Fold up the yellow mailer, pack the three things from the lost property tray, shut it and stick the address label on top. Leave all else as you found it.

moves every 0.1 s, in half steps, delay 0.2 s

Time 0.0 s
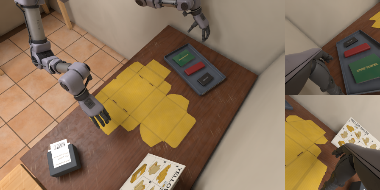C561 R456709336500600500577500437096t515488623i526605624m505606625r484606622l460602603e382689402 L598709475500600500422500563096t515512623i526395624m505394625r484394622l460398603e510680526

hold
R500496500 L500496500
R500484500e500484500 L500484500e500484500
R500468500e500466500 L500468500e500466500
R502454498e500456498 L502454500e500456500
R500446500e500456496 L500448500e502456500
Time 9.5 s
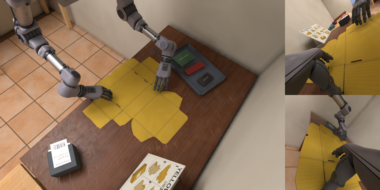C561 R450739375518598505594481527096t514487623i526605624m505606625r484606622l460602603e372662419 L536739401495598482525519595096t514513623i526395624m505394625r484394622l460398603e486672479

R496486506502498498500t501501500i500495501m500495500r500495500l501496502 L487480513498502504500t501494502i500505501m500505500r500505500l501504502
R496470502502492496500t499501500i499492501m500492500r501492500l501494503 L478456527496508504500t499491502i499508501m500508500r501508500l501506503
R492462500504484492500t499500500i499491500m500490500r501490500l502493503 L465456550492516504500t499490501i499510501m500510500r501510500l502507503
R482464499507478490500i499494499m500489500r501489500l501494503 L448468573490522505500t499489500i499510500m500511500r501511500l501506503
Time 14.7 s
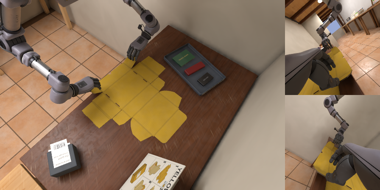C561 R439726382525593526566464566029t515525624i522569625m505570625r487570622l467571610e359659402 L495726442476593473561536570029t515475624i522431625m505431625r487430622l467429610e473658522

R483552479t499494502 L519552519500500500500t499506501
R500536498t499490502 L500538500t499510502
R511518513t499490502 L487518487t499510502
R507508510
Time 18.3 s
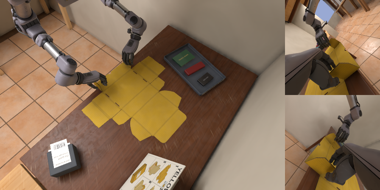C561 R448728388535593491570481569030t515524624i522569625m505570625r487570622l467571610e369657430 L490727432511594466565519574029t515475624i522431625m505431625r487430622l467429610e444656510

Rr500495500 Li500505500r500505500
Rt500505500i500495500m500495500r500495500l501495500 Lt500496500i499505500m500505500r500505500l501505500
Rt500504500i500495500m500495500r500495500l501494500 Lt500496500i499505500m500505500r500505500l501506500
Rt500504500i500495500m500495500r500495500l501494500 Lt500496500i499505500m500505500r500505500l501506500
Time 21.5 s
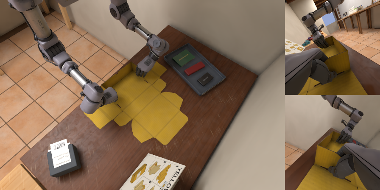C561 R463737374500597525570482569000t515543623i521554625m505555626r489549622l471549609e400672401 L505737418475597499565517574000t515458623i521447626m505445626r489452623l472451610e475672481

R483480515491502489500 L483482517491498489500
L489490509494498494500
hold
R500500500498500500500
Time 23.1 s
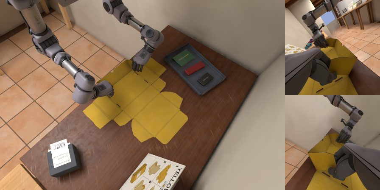C561 R458730378507598517570483569004t514539623i521558626m505559625r489551621l471552609e391670411 L500730423483598492565517574004t515462623i521444626m505442626r489450621l471448610e465669489

R556498429502500496500 L575498448496500502500t500508501m500493500r499490500l498491500
R553498417504502492500m500503500r499509500 L587498455492500504500r499491500l498493500
R541498408505502488500 L594498465488498505500i500499500l499495500
R530496402507502484500 L600498476484498505500
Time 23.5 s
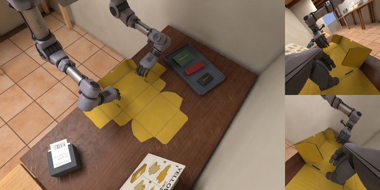C561 R467730367509598518570481569029t515525624i522569626m505569625r488565621l467569609e397671402 L512730414482598490565519574029t515476624i522431625m505431625r488435621l468434610e475671483

R520498397509502480500 L605498486482498507500
R513502403509502480500 L599502490481498509500r500499500
R510518426507502486500 L576518494484498505500
R507528454504502492500 L544528496490498501500
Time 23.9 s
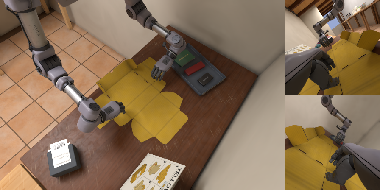C561 R474729346521595524567468567030t515524624i522569626m505569625r487570621l467570609e401670378 L534730409477595479563531571030t515476624i522431625m505431625r487431621l467429610e498670481

R499522484502500496500 L516522503
R498508496
L500500500500500500500
hold
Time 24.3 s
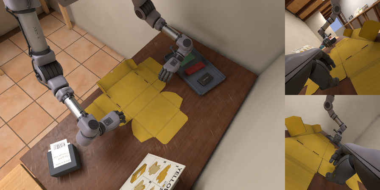C561 R475733337527593527566462565030t515524624i522569626m505569625r487570621l467570609e406666366 L542734408475593472561537570030t515476624i522431625m505431625r487430621l467429610e511667477

R500500500 L500500500
R500502500 L500504500
R502516500 L500516500
R504530500 L502528498
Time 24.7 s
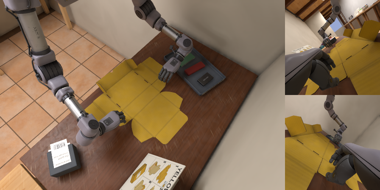C561 R475733337526593527566462565030t515524624i522569626m505569625r487570621l467570609e407666366 L542734408475593472561537570030t515476624i522431625m505431625r487430621l467429610e511667477

R506526502 L500524496
R508514506 L496514494
R509508513 L489508489
R511502515 L483506487
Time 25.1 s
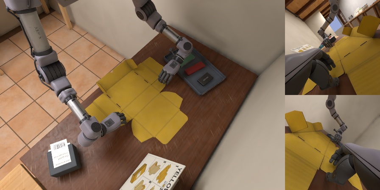C561 R476738337527593527566462565030t515524624i522569626m505569625r487570621l467570609e410666365 L543738407475593472561537570030t515476624i522431625m505431625r487430621l467429610e512666473

R509502515 L483504487
R507500512 L486502491
R506496508 L488498493498500500500
R504490506t500503500 L490492495
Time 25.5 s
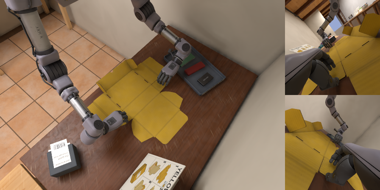C561 R478738339526593526566463565032t515522624i522569626m505569625r487570621l467570609e411666367 L541738405475593473562537570031t515477624i522431625m505431625r487430621l467429610e510667472

R504482506t500505500 L492484496t501497500
R506476506t500506500 L494476496t501495500
R508472508t500508500 L492472494t501493500
R507468510t501509499 L490468491t501492499
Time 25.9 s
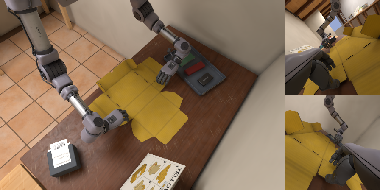C561 R479735340526593526566463565035t515519625i522569626m505569625r487570621l467570609e410667368 L540736404476593472562537570035t514481625i522431625m505431625r487430621l467429610e509668473

R511466513t501511499 L487466487t502490499
R515468515t502511498 L485468483t502488498
R519470519t502512498 L481470481t502487498
R519474519t502513497 L481474481t501486498
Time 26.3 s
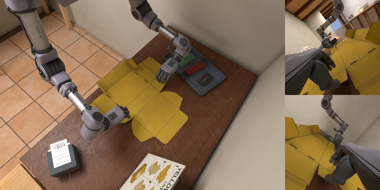C561 R481729342526593526566463565035t514519626i522569626m505569625r487570621l467570609e408668371 L538729403476593473562536570036t514482625i522431625m505431625r487430621l467429610e506668476

R504496506t501514497 L492496494t501485497
R486516491 L507516510t501485497
R477526479t501511498 L519526523t501486497
R473532472 L524530529
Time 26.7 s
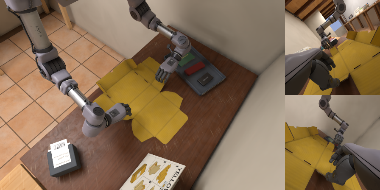C561 R482725343526593526566464566029t515525624i522569626m505569625r487570621l467570609e407669373 L537725401477593473562536570032t515478625i522431625m505431625r487430621l467429610e504669476

R473544472t501504499 L525544527
R477552477t499494501 L521552521t499505501
R494540494t499491502 L504540504t499509502
R511522511 L491522489t499509502
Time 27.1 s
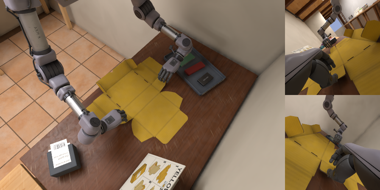C561 R476734338526593527566462565020t516534622i522569626m505569625r487570621l467570609e407667367 L542734407475593472561537569020t516466622i522431625m505431625r487430621l467429610e510667477

R511508513t500495501 L491510489
L496502496
Lt500501500
hold
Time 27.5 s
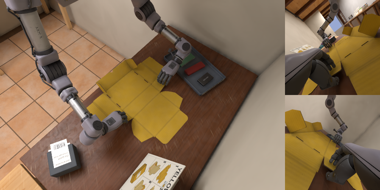C561 R477738339526593527566462565029t515525624i522569626m505569625r487570621l467570609e411666366 L541738406475593472561537569029t515475624i522431625m505431625r487430621l467429610e511667473

R504500504 L498500498
R517492517 L485492485
R530480532 L470480472
R536458540 L460458464
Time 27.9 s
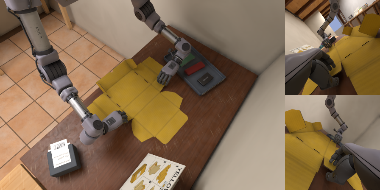C561 R478738339526593527566463565030t515524624i522569626m505569625r487570621l467570609e411666366 L541738405476593472562537569029t515475624i522431625m505431625r487430621l467429610e510667473

R538442542500500498500 L458442460500500502500
R547450551504500494500t500501500 L453452449494498506500
R555472557511500489500t500502500 L447474443487500511500t500499500
R553500557517500485500 L447498443483500515500
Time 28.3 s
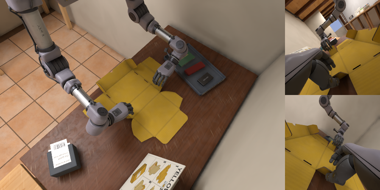C561 R486728348528592526565462565032t515523625i522569626m505569625r487570621l467570609e411669375 L532728397475593471561538569031t515477624i522431625m505431625r487430621l467429610e502669472

R547522551519500481500t500503500 L453520447481500517500t500498500
R536536536519500481500t500503500 L464536464481500517500
R525542525517500483500t500503499 L477542475483500515500t500497500
R513534515511500489500 L487536485487500509500
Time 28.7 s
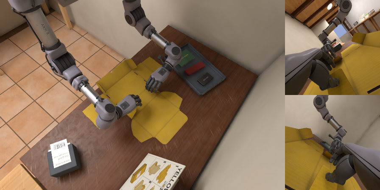C561 R498729361538585538560447560031t515524625i522569626m505569625r487570621l467570609e417669380 L521729385465585460556553564031t515477624i522431625m505431625r487430621l467429610e497670466

R504520504 L494520494
R498500500498500504500 L498498504504500498500
R492480496493500510500t500499500 L504480508510500495500
R483464487487498517500 L511466517519502489500t500502500
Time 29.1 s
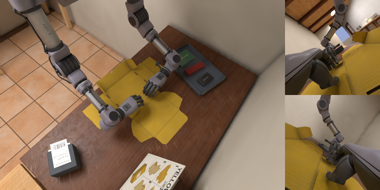C561 R501735363543579543556439556028t515527624i522569626m505569625r487570621l467570609e423667375 L518735382460580455553560560027t515473624i522431625m505431625r487430621l467429610e502668460

R475458479483496525500t500498501 L521460527525504485500t500502500
R468466468482496527500t500498501 L530466536527504485500t500502500
R462480464484496527500 L536480540529504486500
R460496462486496529500 L536494540529504488500
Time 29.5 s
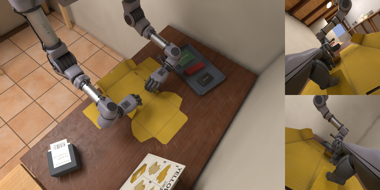C561 R496727359530589535563454563029t515525624i522569626m505569625r487570621l467570609e419669381 L521728387467589468559546567029t515475624i522431625m505431625r487430621l467429610e497670464

R464508466490496528500 L530506536529504492500
R481508481493496526500 L519508521526504493500
R496502494495496524500 L506504504522504497500
L500500498514502499500
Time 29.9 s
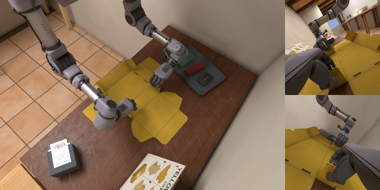C561 R487727352510596527569474568030t515524625i522569626m505569625r487570621l467570609e418669380 L529727396474596489564526573030t515476624i522431625m505431625r487430621l467429610e498670465

R502500500500500504500
hold
hold
Rt500503500i500497500m500498500r500499500l500498500 Lt500498500i500501500m500501500r500501500l500502500
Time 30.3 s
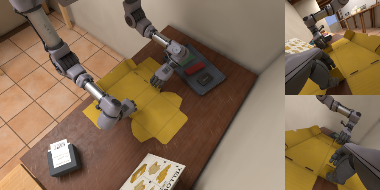C561 R487727351501597526570481569030t515524625i522569626m505569625r487570621l467570609e422668380 L529728396475597497565519574030t515476624i522431625m505431625r487430621l467429610e498669461

Rt500506500i499494500m500495500r500496500l501495500 Lt500495500i500504500m500505500r500505500l501505500
Rt500506500
Rt500506500i499494500m500495500r500496500l501495500 Lt500496500i500504500m500505500r500505500l501505500
Rt500505500i499494500m500495500r500496500l501496500 Lt500496500i500505500m500505500r500505500l501506500
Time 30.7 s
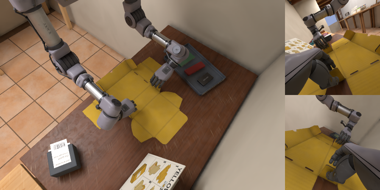C561 R487727351501597525570481569023t515528625i522565626m505566625r487567621l468567609e422668380 L529728396475597497565519574024t515473624i522433625m505433625r487433621l468432610e498669461

Rt500505500i499494500m500495500r500496500l501496500 Lt500496500m500505500r500505500l501506500
Rt500505500i499494500m500495500r500496500l501496500 Lt500496500i500505500m500505500r500505500l501506500
Rt500506500i499493500m500495500r500496500l501496500 Lt500496500i500505500m500505500r500505500l501506500
Rt500506500i499493500m500495500r500496500l501496500 Lt500496500i500505500m500505500r500505500l501506500
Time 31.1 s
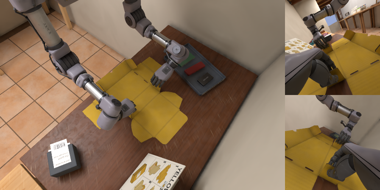C561 R487727351501597525570481569011t515534625i521558626m505561625r488563621l469562609e422668380 L529728396475597497565519574014t515468624i522438625m505439625r488439621l469439610e498669461

Rt500506499m500495500r500496500l501495500 Lt500496500i500505500m500505500r500505500l501506499
Rt500501499m500495500r500496500l501495500 Lt500496500i500505500m500505500r500505500
Rt500504499i500495499m500499500r500495500l501495500 Lt500495500i500505500m500505500r500505500
Rt502516495i499490496m500498498r501493500l501493500 Lt500499500m500501500l500499500
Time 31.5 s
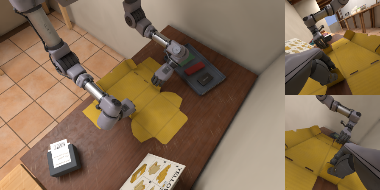C561 R487727351501597525570481569001t515538625i521553627m505555626r488558621l470557609e422668380 L529728396475597497565519574004t515464624i521444625m505445625r489445622l471446609e498669461

Rt503528489i499485494m500496497r501491500l501494500 Lt501489496i500505498m500502498r500502499l500499500
Rt505536483i499483492m500494496 Lt503477490i499510495m500505496r500504498l499500500
Rt505535483r500496498 Lt504469485i499513493m500508496r500505498
R500500502498500498500t506535483i499484493m500495498r501494497l500497499 L498500500500500498500t504472486m500508496
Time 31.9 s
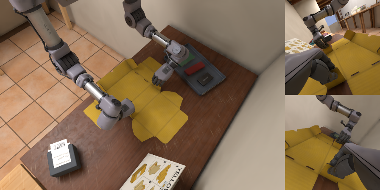C561 R487727351501597525570481569000t514538625i521550625m505552624r489552622l471550610e422668380 L529728396475597497565519574000t515462624i521448625m505447625r489447622l470446609e498669461

R492498508490502491500i499482492r501493497l500497499 L490498503493498490500t504472486i499514493m500509496l500502500
R481496513481506485500m500494497r500494497l500497499 L481496509485496479500t504473487
R477498519475508479500 L475496517479494475500r501507497
R479498519473506476500r501492496l499498499 L479496519477492475500l500503499
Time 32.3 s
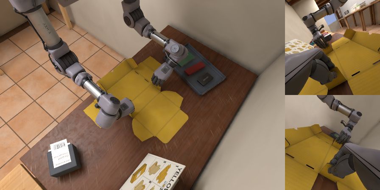C561 R486727352506598520570482569000t514539625i521551626m505552624r489552623l471549610e420669382 L528727397481598494565518573000t515460623i521448624m505447625r489447622l470446609e496670462

R481498519475506475500 L483498519477492473500
R481500519475508475500t506533484l499499500 L481500517475492473500
R479504519473508474500l499500500 L477502517475494473500
R481506521473508472500 L479504519475494473500i499513494r501509496
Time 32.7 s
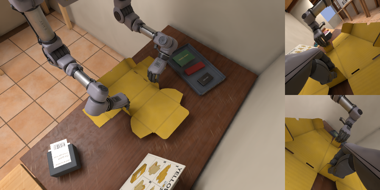C561 R482726355524597501570482570000t514539625i521550626m505552624r489553623l472549609e407672395 L525727400501597477565517574000t515460624i521448624m505447625r489446623l471447609e481672474

R483508519475506473500i499483493l499499500 L481506517475492475500
R481510519475506475500r501490495l499499500 L479508517475492475500
R481512519477508477500l499499500 L481510517477494475500
R485514517481506481500i499484493l499498499 L483512517481494479500i499512495r501511495l499501500
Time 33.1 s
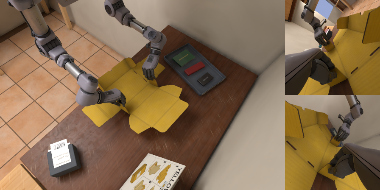C561 R478727359542589481570482570000t514539625i521550625m505553624r489554623l471549609e395671408 L521727403522589460565517574000t514460624i521449624m505447626r489445623l471447609e468670485

R491512512489504487500t507534484l498498499 L489510511489496487500
Ri499485494l498498499
Ri499486494l498499500
Rl498499500
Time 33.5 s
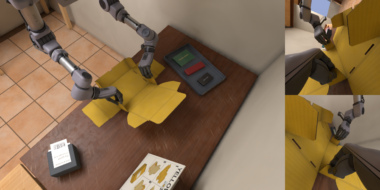C561 R476727361551580469570483569000t513538625i521549625m505552624r489554623l471550609e387668416 L518728405534580451566516574000t514460624i521449624m505447626r489445623l471447609e460667492

R500506502t508532486i499488495l498499500 Lt505475489i499509496l499502499
R500504506504500502500t507528488i499490496m500496498l498499500 L498504506502500504500t505479491i499507497m500508496l499502500
R497502510506498504500t507525490i499492497l498500500 L497504510504500506500t504482493i500506498m500507496l499501500
R495506512508498506500t506523491i499493498m500497499r501491496l497500500 L495506512507500510500t504484494i500504498m500506497r501510495l499500500
R489510513510498509500t506522492i500494498m500498499l497500500 L489510513509500513500t504485495i500503499l499501500
